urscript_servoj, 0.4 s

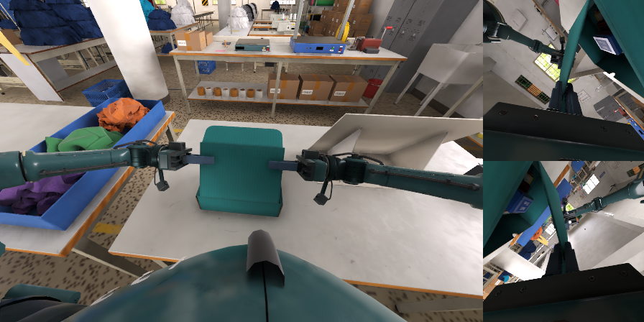R joints 80 54 -108 105 16 40 88, 422 -46 969, 1 100 -1, -83 2 56, 7. L joints 80 63 -108 101 10 54 92, 423 129 968, 1 -100 0, 83 1 -56, 7. Torso joints 357. Base. Head 6 45. Camera 110 8 1287, 70 7 -71, 10 -99 0
servoj([1.3972, 0.9346, -1.8763, 1.8291, 0.2732, 0.6995, 1.5327]) # right
rq_move(238) # right
servoj([1.3926, 1.1026, -1.8782, 1.7570, 0.1763, 0.9365, 1.6028]) # left
rq_move(238) # left
set_torso([0.357])
set_base([0.000, 0.000, 0.0000])
set_head([0.1010, 0.7866])

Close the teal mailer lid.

servoj([1.3771, 0.9066, -1.8678, 1.7760, 0.2773, 0.7249, 1.5251]) # right
rq_move(118) # right
servoj([1.3805, 1.0646, -1.8747, 1.6993, 0.1760, 0.9664, 1.6010]) # left
rq_move(114) # left
set_base([0.000, 0.000, 0.0001])
